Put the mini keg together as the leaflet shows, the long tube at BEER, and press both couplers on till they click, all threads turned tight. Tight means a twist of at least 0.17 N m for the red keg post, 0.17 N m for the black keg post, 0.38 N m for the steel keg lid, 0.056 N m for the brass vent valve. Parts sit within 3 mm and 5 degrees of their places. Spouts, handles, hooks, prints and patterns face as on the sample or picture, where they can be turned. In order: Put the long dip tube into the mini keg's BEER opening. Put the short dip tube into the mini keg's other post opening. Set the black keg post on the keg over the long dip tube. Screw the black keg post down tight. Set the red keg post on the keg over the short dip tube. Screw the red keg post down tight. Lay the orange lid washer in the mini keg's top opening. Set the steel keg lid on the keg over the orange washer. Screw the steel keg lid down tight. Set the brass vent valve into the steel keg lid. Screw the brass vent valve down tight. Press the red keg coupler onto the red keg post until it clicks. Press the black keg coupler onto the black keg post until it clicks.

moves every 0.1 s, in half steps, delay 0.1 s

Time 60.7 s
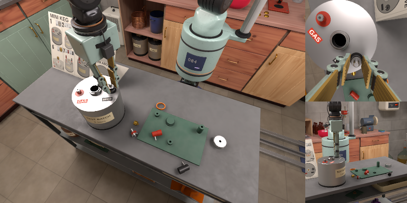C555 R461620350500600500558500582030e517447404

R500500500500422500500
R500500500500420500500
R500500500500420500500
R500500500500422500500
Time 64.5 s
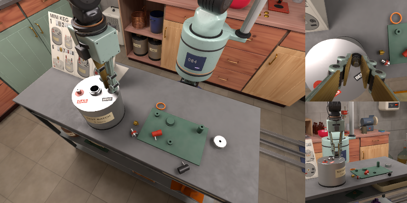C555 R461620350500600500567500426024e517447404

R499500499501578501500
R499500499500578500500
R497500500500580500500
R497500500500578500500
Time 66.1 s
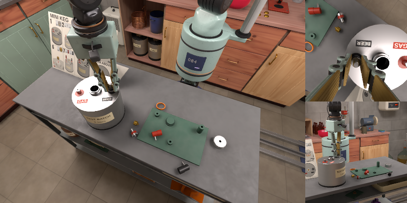C555 R461620350500600500401500511024e517447404

R499500501500578500500
R499500501500574500510
R499500501500546500506
hold
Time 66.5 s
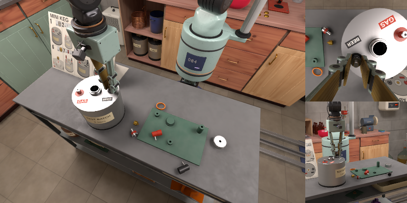C555 R461620350500600500417500556024e517447404

hold
R500500500500494500500
R501500501500466500500
R501500499500434500500
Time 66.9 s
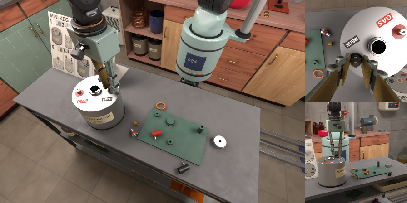C555 R461620350500600500413500549030e517447404

R501500499500420500500
R500500500500418500500
R499500501500418500500
R500500500500420500500
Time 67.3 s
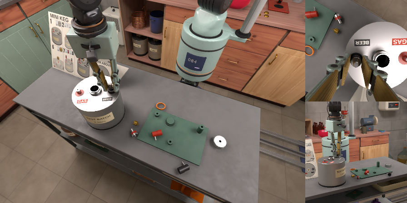C555 R461620350500600500400500497030e517447404

R500500500500420500500
R500500500500420500500
R500500500500418500500
R500500500500418500500
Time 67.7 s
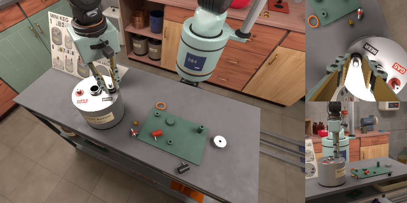C555 R461620350500600500426500433030e517447404

R500500500500420500500
R500500500500420500500
R500500500500420500500
R500500500500418500500
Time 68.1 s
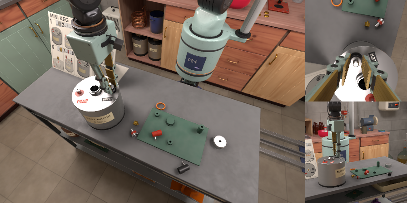C555 R461620350500600500478500402030e517447404

R500500500500418500500
R500500500500420500500
R500500500500420500500
R500500500500418500500
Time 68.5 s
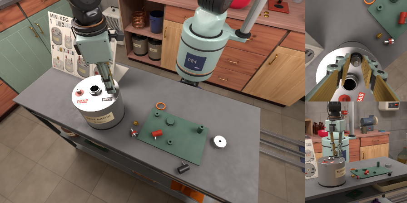C555 R461620350500600500539500408030e517447404

R500500500500418500500
R500500500500420500500
R500500500500420500500
R500500500500420500500
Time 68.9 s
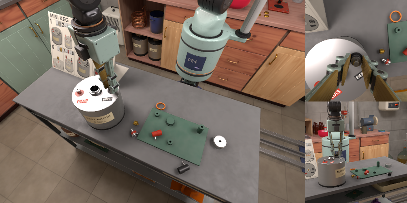C555 R461620350500600500585500448030e517447404

R500500500500418500500
R500500500500418500500
R500500500500420500500
R500500500500420500500
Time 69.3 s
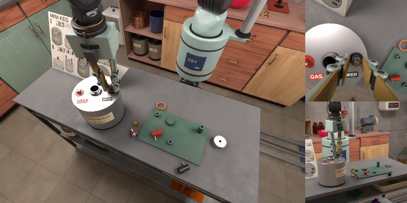C555 R461620350500600500600500500030e517447404

R500500500500440500500
R500500500500474500500
hold
R500500500500500500485
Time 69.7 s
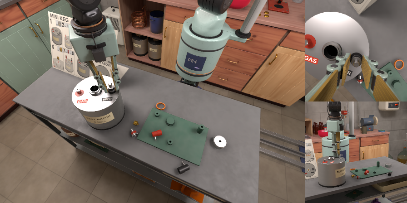C555 R461620350500600500594500534030e517447404

hold
hold
hold
hold
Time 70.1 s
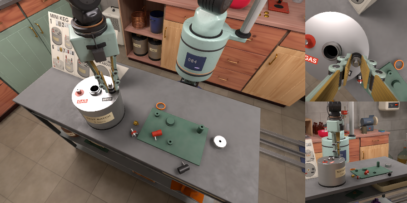C555 R461620350500600500594500534024e517447404

hold
R500500500500536500500
R500500500500570500500
R500500500500582500500
R500500500500582500500
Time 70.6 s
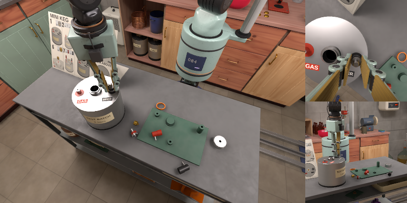C555 R461620350500600500600500502024e517447404

R500500500500582500500
R499500501500584500500
R500500500500582500500
R499500499501582499500
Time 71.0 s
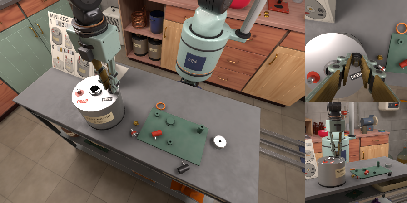C555 R461620350500600500587500450025e517447404

R500500500501584499500
R500500500500584500500
R500500500499582501500
R500500500500582500500
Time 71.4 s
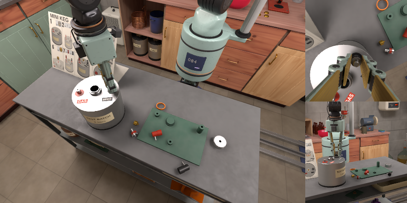C555 R461620350500600500536500407025e517447404

R500500500500584500500
R500500500500584500500
R500500500500582500500
R500500500500582500500
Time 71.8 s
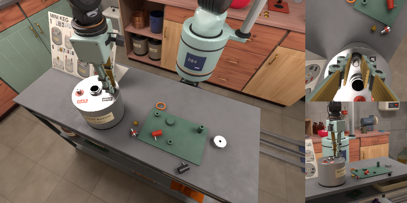C555 R461620350500600500482500402025e517447404

R500500500500584500500
R500500500500584500500
R500500500500582500500
R500500500500582500500
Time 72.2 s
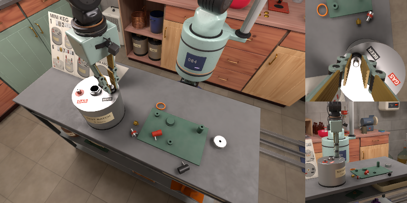C555 R461620350500600500424500435025e517447404

R500502500500584500500
R499502499500582500500
R499500499500582500500
R499500499500572500500
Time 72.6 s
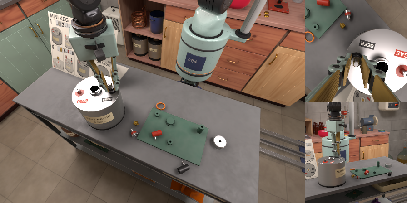C555 R461621350501600500400501491025e517447404

R499500499500550503500
R499500499500538503500
R497500500500534500500
R499500501499534499500
